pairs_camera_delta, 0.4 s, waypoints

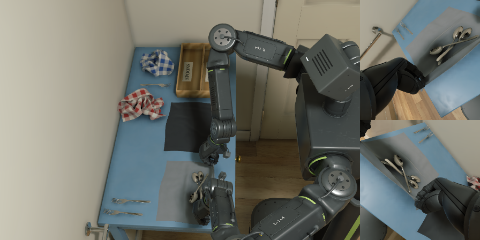R 125 156 1527, 40 56 72, -92 22 34, 0, tips 13 37 103, 18 48 105, 3 46 105, -11 42 102, -23 44 92. L 99 319 1407, 40 58 71, 91 -18 -37, 0, tips 14 -37 102, 18 -48 104, 3 -46 104, -11 -44 102, -24 -45 92. Base. Camera 2154, -8 -60 -79

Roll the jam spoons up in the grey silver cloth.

R: position x=-24 y=-4 z=+7 rotation rx=-0.3 ry=+7.7 rz=-3.1 grip=+1 thumb thumb_x=+1 thumb_y=+9 thumb_z=-4 index index_x=+0 index_y=-7 index_z=-2 middle middle_x=+0 middle_y=-2 middle_z=-1 ring ring_x=+0 ring_y=+1 ring_z=+0 little little_x=+0 little_y=+1 little_z=+0 | L: position x=-20 y=+0 z=+3 rotation rx=-0.8 ry=+6.2 rz=-4.6 thumb thumb_x=+0 thumb_y=-7 thumb_z=-2 index index_x=+0 index_y=+6 index_z=-2 middle middle_x=+0 middle_y=+1 middle_z=+0 ring ring_x=+0 ring_y=+0 ring_z=+0 little little_x=+0 little_y=+0 little_z=+0 | base forward=+0 left=+0 turn_left=+0.0
